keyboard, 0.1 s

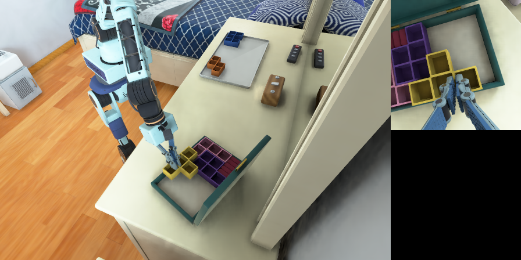R -74 694 443, 27 93 -24, -67 0 -74, 3. Base. Camera 765, 0 76 65, 100 1 0

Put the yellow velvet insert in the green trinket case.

> d1 f2 s1 x3
